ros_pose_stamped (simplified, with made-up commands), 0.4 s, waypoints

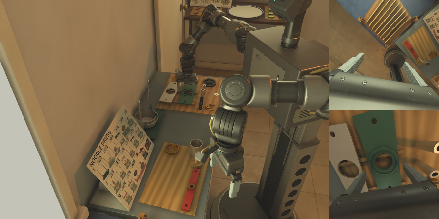R 223 -624 55, 1 2 -100, -86 51 0, 101. L 517 391 471, 0 0 -100, 0 -100 0, 110. Base. Camera 831 888 1168, -22 -76 -61, -95 31 -4
right_pose: {position: {x: 0.2235, y: -0.6237, z: 0.0550}, orientation: {x: -0.494, y: 0.869, z: 0.004, w: 0.011}}
right_gripper: {position: 0.1011}
left_pose: {position: {x: 0.5168, y: 0.3911, z: 0.4715}, orientation: {x: -1.000, y: 0.000, z: 0.000, w: 0.000}}
left_gripper: {position: 0.1100}
base: {forward: 0.0000, left: 0.0000, turn_left: 0.000}

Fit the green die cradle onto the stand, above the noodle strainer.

right_pose: {position: {x: 0.2201, y: -0.6237, z: 0.0244}, orientation: {x: -0.487, y: 0.873, z: 0.001, w: 0.003}}
left_pose: {position: {x: 0.5169, y: 0.3911, z: 0.4715}, orientation: {x: -1.000, y: 0.000, z: 0.000, w: 0.000}}
